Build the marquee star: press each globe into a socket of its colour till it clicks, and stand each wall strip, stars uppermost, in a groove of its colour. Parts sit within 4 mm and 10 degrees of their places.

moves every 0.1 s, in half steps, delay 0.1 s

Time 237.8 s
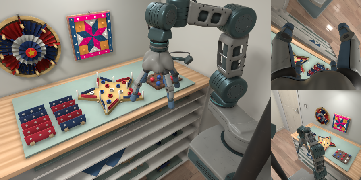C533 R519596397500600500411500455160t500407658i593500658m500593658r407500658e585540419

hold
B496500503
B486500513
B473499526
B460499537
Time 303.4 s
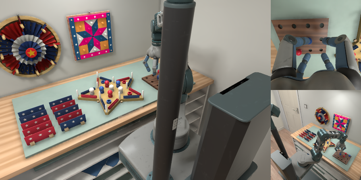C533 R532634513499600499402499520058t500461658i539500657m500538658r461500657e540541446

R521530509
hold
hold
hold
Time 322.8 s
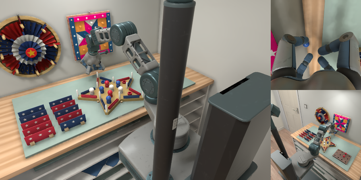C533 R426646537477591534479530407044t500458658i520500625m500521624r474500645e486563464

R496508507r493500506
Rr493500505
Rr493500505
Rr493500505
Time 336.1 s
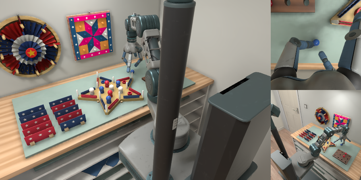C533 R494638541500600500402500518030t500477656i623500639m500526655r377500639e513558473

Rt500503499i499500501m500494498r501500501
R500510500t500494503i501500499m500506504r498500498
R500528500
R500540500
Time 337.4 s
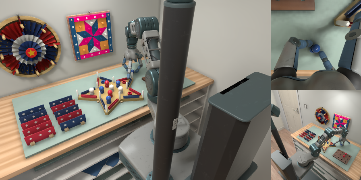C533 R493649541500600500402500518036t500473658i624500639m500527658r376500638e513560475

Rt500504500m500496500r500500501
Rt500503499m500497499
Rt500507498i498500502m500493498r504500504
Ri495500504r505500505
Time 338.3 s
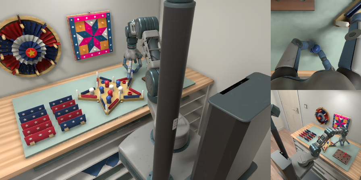C533 R493649540500600500402500518023t500480657i619500642m500522658r383500644e513560475

Ri493500505
hold
Ri493500505r504500502
hold
R500496500
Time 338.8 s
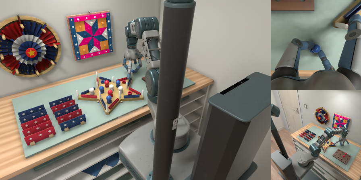C533 R493649540500600499402500518023t500480657i616500645m500522658r391500649e513560475

R501490501
R500478503i493500505r501500501
R499464501
R499456499
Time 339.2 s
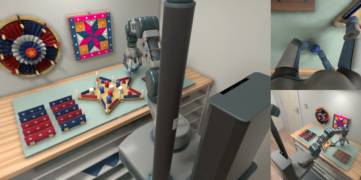C533 R493645541500600500402500518023t500480657i610500649m500522658r393500651e513560475

R500450500
R500444500
R500446500
R500466500
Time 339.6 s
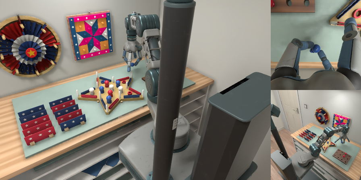C533 R493636541500600500402500518023t500480657i608500650m500522658r393500651e513557472

R500488500
hold
hold
R504500496500514500500
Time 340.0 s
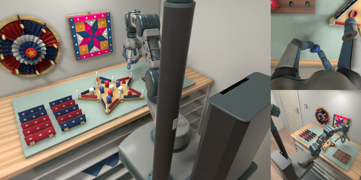C533 R493631541500600500402500518023t500480657i608500650m500522658r393500651e513557472

R510500493500530500500
R514500491500536500500
R513500493500538500500
R511500491500540500500
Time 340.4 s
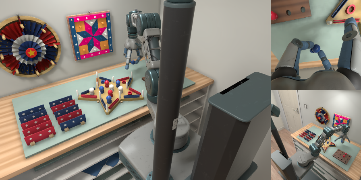C533 R496631539500600500407500538023t500480657i608500650m500522658r393500651e514555471

R511500491500540500500
R513498493500540500500
R511498494500538500500
R510500493499538499500
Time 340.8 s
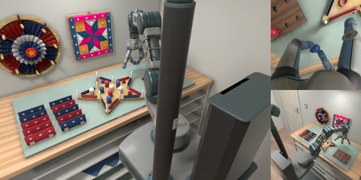C533 R498631538500600500420500560023t500480657i608500650m500522658r393500651e515554469

R511500491499540499500
R511500491500540500500
R513500493500538500500
R513500493500538500500
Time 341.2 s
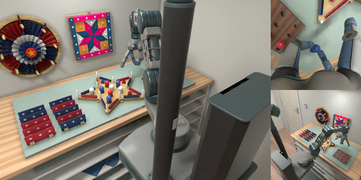C533 R500631536500600500444500583023t500480657i608500650m500522658r393500651e515552467

R511500491500540500500
R510500493500540500500
R510502493500538500500
R511502494500538500500
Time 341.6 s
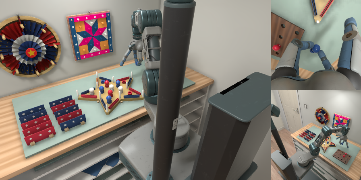C533 R502631534500600500467500594023t500480657i608500650m500522658r393500651e515551465

R513502493500540500500
R511504491500540500500
R510504493500538500500
R510506493500538500500
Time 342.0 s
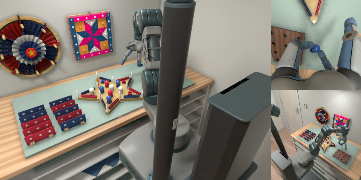C533 R505632533500600500496500600023t500480657i608500650m500522658r393500651e516550464

R510506493500540500500
R508508494500540500500
R508508494500538500500
R508510497500538500500
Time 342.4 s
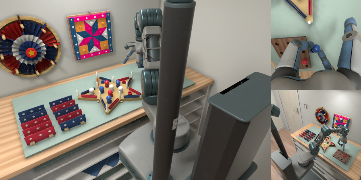C533 R507633532500600500525500597023t500480657i608500650m500522658r393500651e516549463

R507510496500540500500
R504512496500540500500
R504512496500538500500
R506512497500538500500
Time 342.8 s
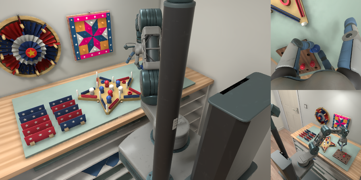C533 R508636531500600500555500583023t500480657i608500650m500522658r393500651e515549462

R504514498500538500500
R501520499500538500500
R501528499501532499500
R501546499501520499500
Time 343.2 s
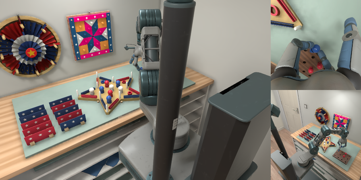C533 R509640530500600500576500565023t500480657i608500650m500522658r393500651e515550463

R501558499i499500500m500492497
R504542493
R508518489
R507496490
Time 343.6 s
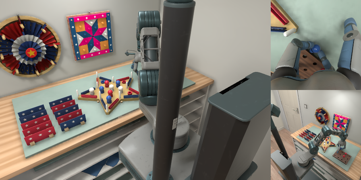C533 R510649529500600500580500560023t500479657i607500651m500521658r393500651e514552465

R505490491
R505486491
R505484491
R507486493
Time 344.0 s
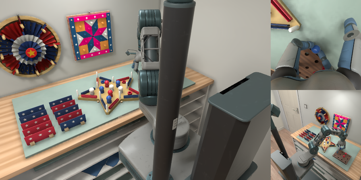C533 R511647527500600500580499560023t500479657i607500651m500521658r393500651e514550463

R508490491
R508492489
R507494490
R505498491
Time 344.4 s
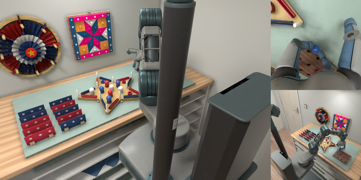C533 R512645526500600501580499560023t500479657i607500651m500521658r393500651e515548460

R504498493
R501496499
R497488503
R496466504
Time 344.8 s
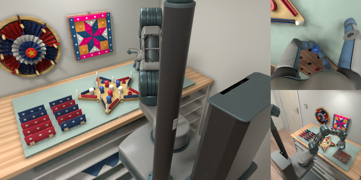C533 R513644525500600500580500560023t500479657i607500651m500521658r393500651e516548459

R499446501
R500460500
R500484500
hold
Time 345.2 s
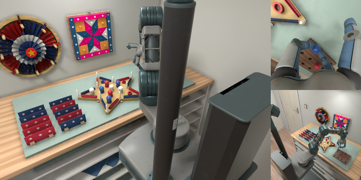C533 R513636525500600501580499560023t500479657i607500651m500521658r393500651e516546457

hold
hold
R496480499t500508497i501500499m500484492r498500499
R487460496499498501500t500515493i501500500m500474485r499500500
R456458485500486500500t500521489i497500502m500467479r503500502
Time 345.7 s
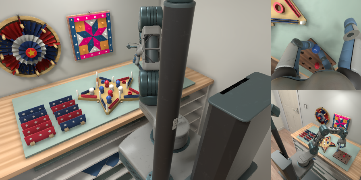C533 R513636525500600500580500560023t500479657i607500651m500521658r393500651e516546457

R425472475500474500500i495500503e475490476
R403486468499468499500i493500504r502500501e468492478
R405494467499468499500i493500504r503500501
R403500468500468500500r503500501
